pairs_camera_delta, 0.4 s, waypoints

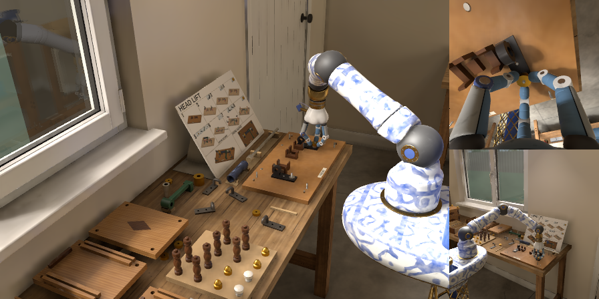R 349 -29 1808, 4 88 48, 99 -10 10, 20, tips 0 -18 146, 15 8 144, -16 10 145. Base. Camera 893, -5 -88 -47

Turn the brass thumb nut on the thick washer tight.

position x=+0 y=+0 z=+0 rotation rx=+2.5 ry=+47.7 rz=+25.8 grip=-15 thumb thumb_x=+0 thumb_y=+2 thumb_z=-1 index index_x=-3 index_y=-1 index_z=-1 middle middle_x=+3 middle_y=-2 middle_z=-1 | base forward=+0 left=+0 turn_left=+0.0
